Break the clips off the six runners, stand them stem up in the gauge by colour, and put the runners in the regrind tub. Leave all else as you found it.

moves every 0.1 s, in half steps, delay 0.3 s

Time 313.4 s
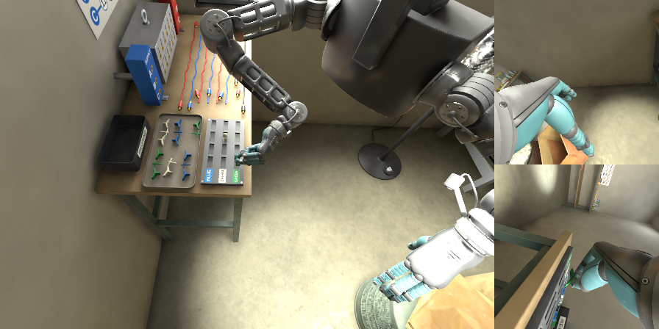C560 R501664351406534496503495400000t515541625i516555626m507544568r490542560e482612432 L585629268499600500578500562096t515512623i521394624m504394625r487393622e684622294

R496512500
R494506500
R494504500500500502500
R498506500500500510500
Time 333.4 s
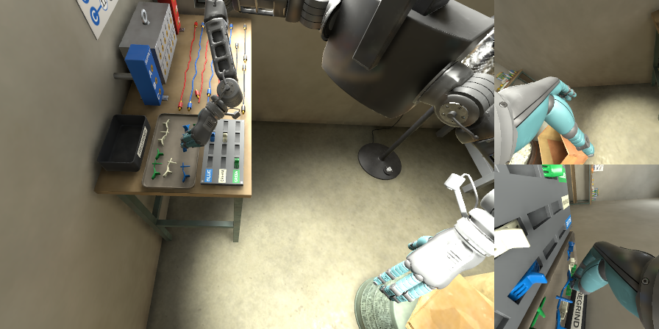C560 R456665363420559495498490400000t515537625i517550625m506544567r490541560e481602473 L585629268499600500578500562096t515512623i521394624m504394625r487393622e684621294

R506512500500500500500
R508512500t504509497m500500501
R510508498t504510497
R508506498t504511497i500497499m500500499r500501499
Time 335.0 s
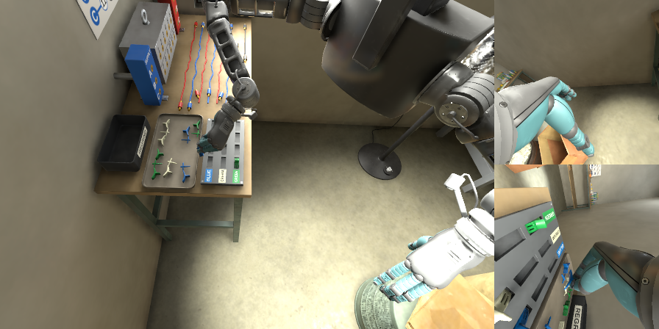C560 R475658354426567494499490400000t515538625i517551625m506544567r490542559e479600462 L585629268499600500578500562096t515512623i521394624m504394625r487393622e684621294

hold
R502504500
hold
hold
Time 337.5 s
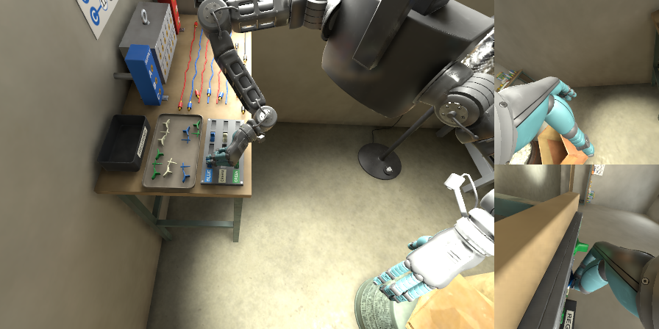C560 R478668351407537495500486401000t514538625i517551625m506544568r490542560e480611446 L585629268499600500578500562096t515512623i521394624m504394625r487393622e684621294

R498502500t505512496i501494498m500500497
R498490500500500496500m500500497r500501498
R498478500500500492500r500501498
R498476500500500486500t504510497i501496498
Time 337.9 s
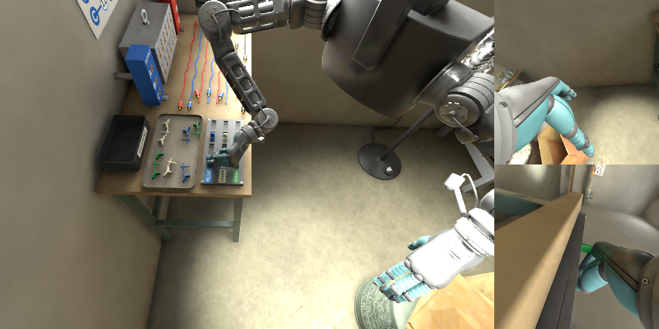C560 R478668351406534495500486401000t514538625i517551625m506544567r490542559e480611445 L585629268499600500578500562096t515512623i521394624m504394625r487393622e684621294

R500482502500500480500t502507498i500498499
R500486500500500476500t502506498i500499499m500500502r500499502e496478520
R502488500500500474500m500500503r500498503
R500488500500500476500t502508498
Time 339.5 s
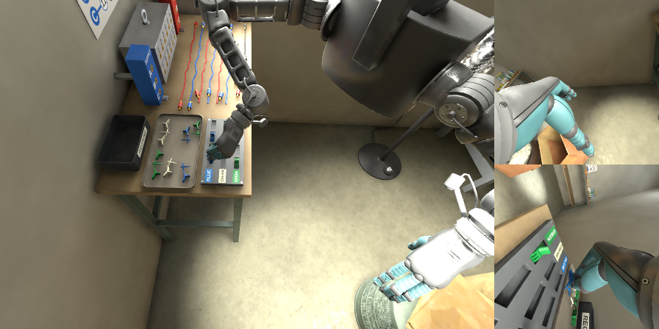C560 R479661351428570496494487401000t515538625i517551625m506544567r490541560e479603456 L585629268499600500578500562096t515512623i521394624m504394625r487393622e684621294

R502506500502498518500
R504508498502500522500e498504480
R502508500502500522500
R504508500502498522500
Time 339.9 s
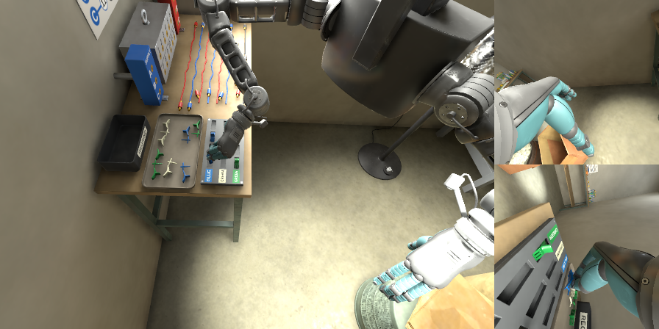C560 R479662351425566495495487401000t515538625i517551625m506544567r490541560e479603456 L585629268499600500578500562096t515512623i521394624m504394625r487393622e684621294

R502510500502498522500
R502510500500498524500
R502508500500498522500
R502508500502500520500
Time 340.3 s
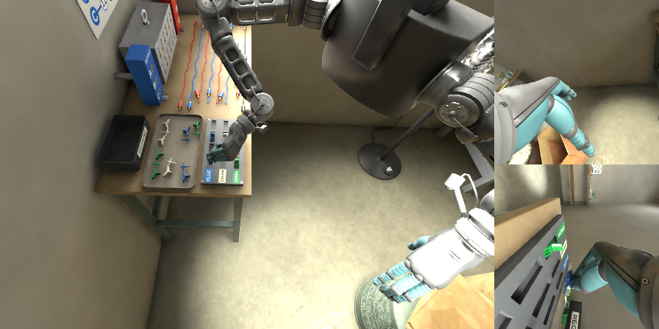C560 R479663351416553495498488401000t515538625i517551625m506544567r490541560e479605452 L585629268499600500578500562096t515512623i521394624m504394625r487393622e684621294

R498514500502500514500
R496520500500500508500
R496516500500500504500
R496512500
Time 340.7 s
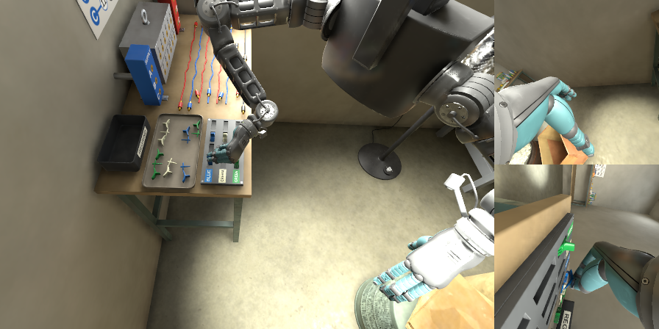C560 R479665351408540495501489401000t515538625i517551625m506544567r490541560e479608448 L585629268499600500578500562096t515512623i521394624m504394625r487393622e684621294

R494506500
R494504500
R498506502500500506500e500498492
R502508502500500510500
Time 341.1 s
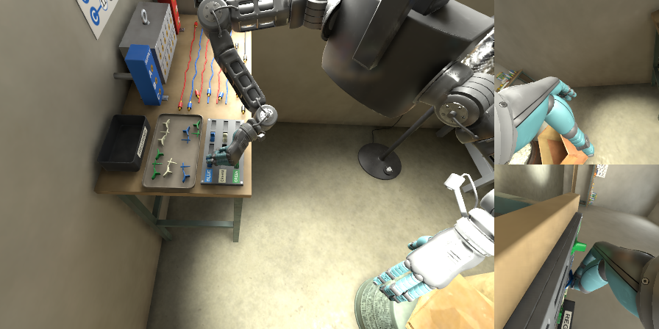C560 R478667351408538495501489401000t515538625i517551625m506544567r490541560e480610447 L585629268499600500578500562096t515512623i521394624m504394625r487393622e684621294

R502506500500500508500i500498499
R500504500t503509497i500497499
Rt504510497i501496499m500500499r500501499
Ri501495498m500500498r500501498
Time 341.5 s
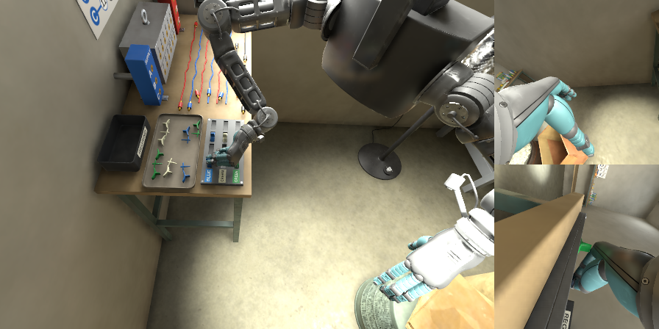C560 R478668351406534495502488401000t514538625i517551625m506544567r490541560e480610445 L585629268499600500578500562096t515512623i521394624m504394625r487393622e684621294

Rt503508497i501496498
Rt501502499i500498499m500500501r500499500
Rt500498500i499500500r500499502
Rt500496501i499502501
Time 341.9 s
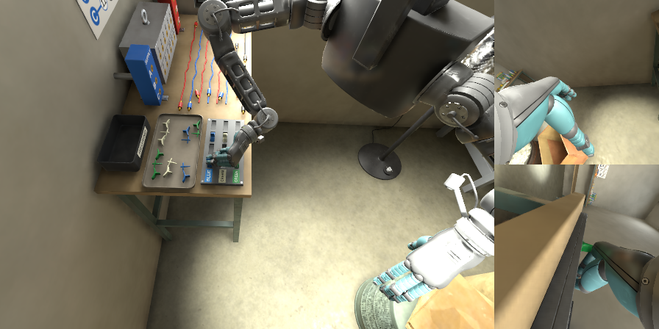C560 R478668351406533495502488401000t515539625i517552626m506544566r490542558e480610445 L585629268499600500578500562096t515512623i521394624m504394625r487393622e684621294

Rt500494500i499504500r500500501
Rt501490500i499512500m500499503r500499503
Ri499510500m500499505r500499504
Rt501495500i499507500m500500505r500499505
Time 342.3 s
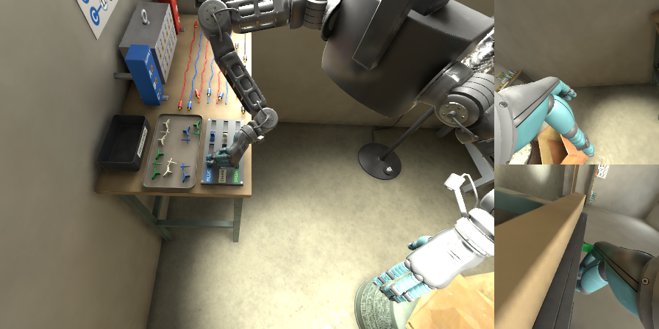C560 R478668351406533495502489401000t514536625i516556627m506544567r490541560e480610445 L585629268499600500578500562096t515512623i521394624m504394625r487393622e684621294

Rt500501500i500500499m500500502
Rt500503500m500500502
R500496500t500503500
R500480500r500500501
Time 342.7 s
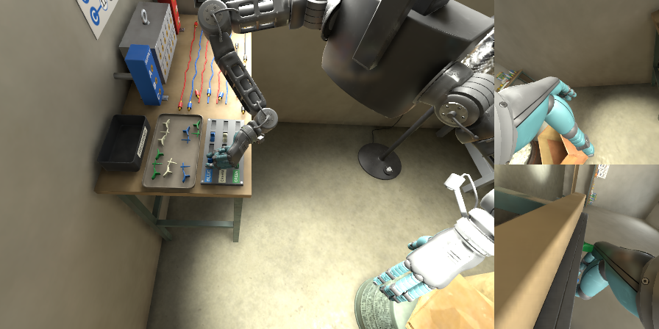C560 R478668351406533495502489401010t515528624i515564627m506544572r490540565e480610445 L585629268499600500578500562096t515512623i521394624m504394625r487393622e684621294

R498462498
R486456490502498490500
R472462480502496476500
R460474472502496466500e496460522
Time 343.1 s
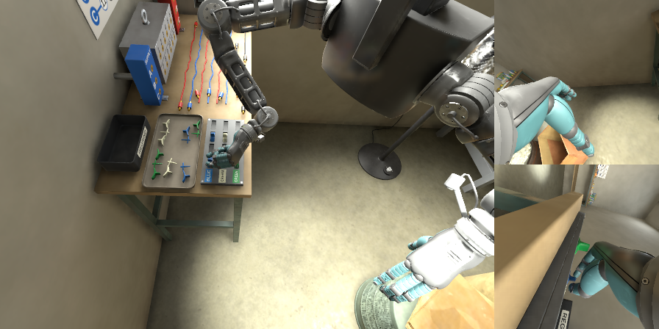C560 R478664351406533495502489401006t515531624i515562626m506543574r490540566e479609446 L585629268499600500578500562096t515512623i521394624m504394625r487393622e684621294

R454486465502496462500
R454492463504496460500
R454494465504496460500
R458500469502496464500
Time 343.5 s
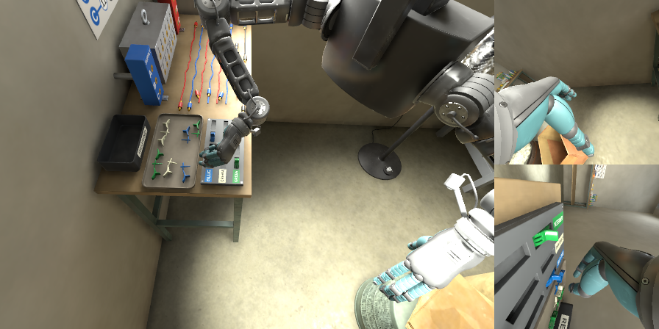C560 R472660346413549494502490401006t515531624i515562626m506543574r490540566e479603450 L585629268499600500578500562096t515512623i521394624m504394625r487393622e684621294

R462508474500496470500
R478518484500496482500
R492526492500498492500
R500524500
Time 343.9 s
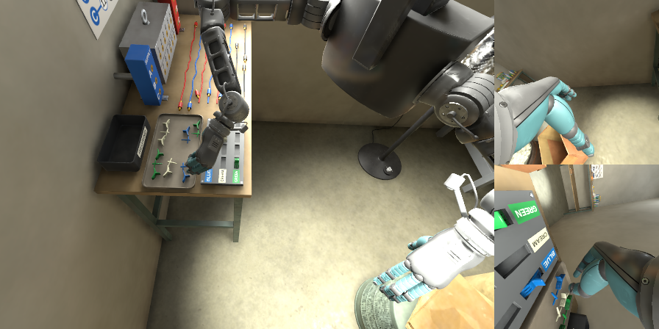C560 R463661339431572493502492400006t515532624i515562626m506544574r490540566e478598451 L585629268499600500578500562096t515512623i521394624m504394625r487393622e684621294

hold
hold
R500502500
hold
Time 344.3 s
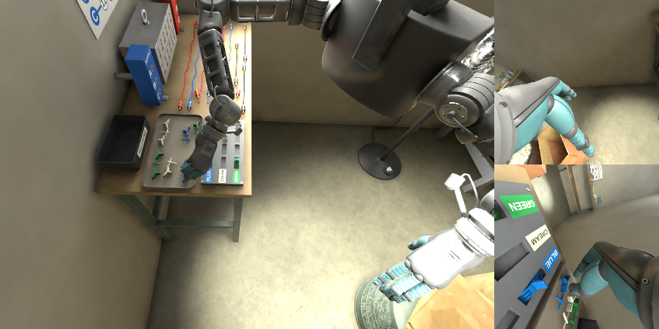C560 R462665338433574493503492400006t515532624i515562626m506544574r490540566e478600450 L585629268499600500578500562096t515512623i521394624m504394625r487393622e684621294

hold
hold
R502512500e500500496
R502526500500502500500e500504494
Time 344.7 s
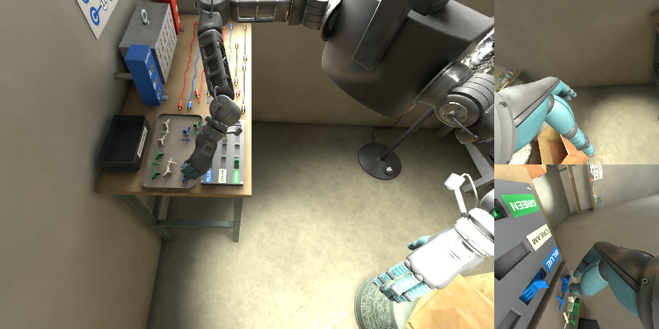C560 R462665338433574493503492400006t515532624i515562626m506544574r490540566e478600450 L585629268499600500578500562096t515512623i521394624m504394625r487393622e684621294

R502530500e500510494
R500524500e502514492
R500514500
hold
hold
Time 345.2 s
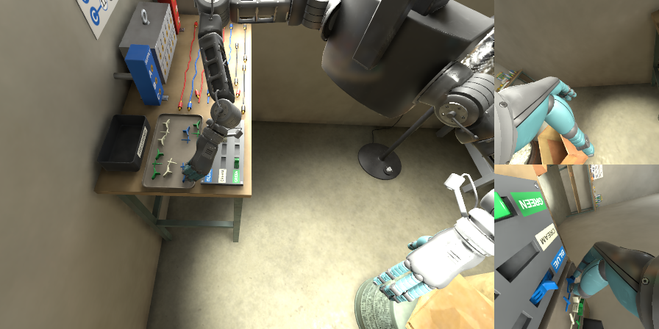C560 R463670338433574493502492400006t515532624i515562626m506544574r490540566e479602449 L585629268499600500578500562096t515512623i521394624m504394625r487393622e684621294

hold
Rt502505500i501494500
hold
Rt502505500i501494500
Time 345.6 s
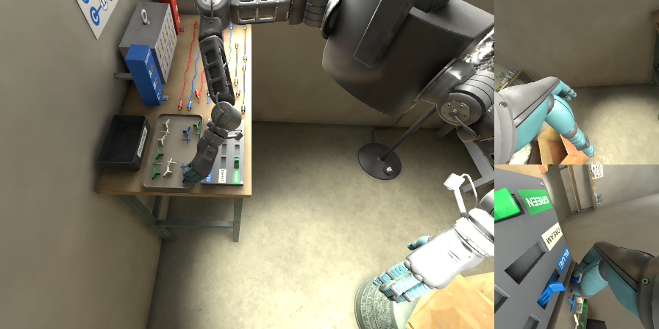C560 R462670338433574493502492400006t513532624i515562626m506544574r490540566e479602449 L585629268499600500578500562096t515512623i521394624m504394625r487393622e684621294

Rt501505500i500494500
Rt501505500i500494500
Rt501505500
Rt501501499
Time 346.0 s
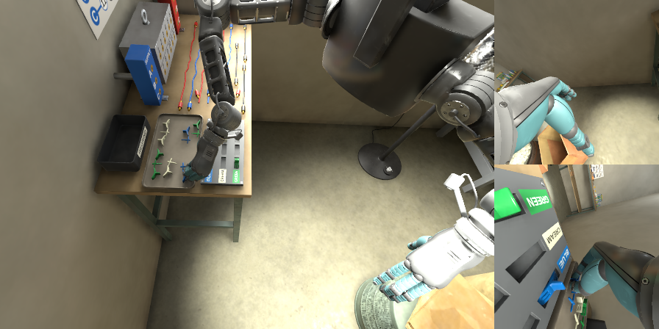C560 R462670338433574493502492400000t514536624i516556626m506544574r490540566e479602449 L585629268499600500578500562096t515512623i521394624m504394625r487393622e684621294

Rt502506498i501494498m500500499r500500499
Rt503510496i502489496m500500497r500500497
Rt502507498i501492498
Rt502504499i501495499m500500497r500500497
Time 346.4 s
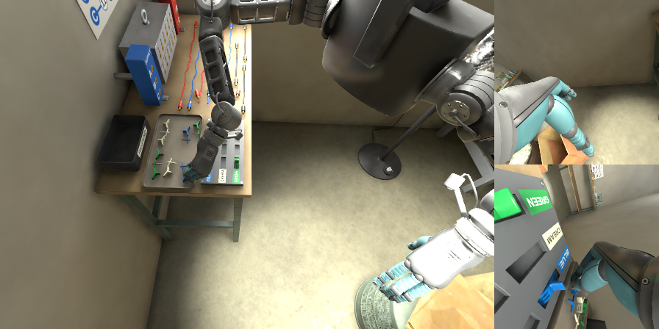C560 R462671338433574493502492400000t514538624i516552626m506544574r490540566e479602449 L585629268499600500578500562096t515512623i521394624m504394625r487393622e684621294

Rm500500497r500500497
R498496500502500494500m500500497r500501498
R496490500502500488500r500501498
R494486500502500480500
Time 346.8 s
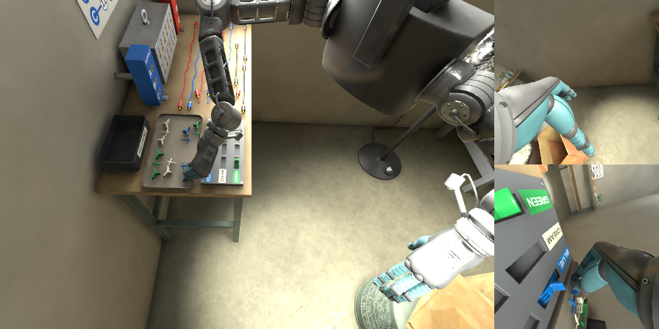C560 R462670338433574493502492400000t514539624i517552626m506544570r490540563e479602449 L585629268499600500578500562096t515512623i521394624m504394625r487393622e684621294

R492484498502500474500
R490486498502500468500
R490490498504500466500
R488492500504500464500
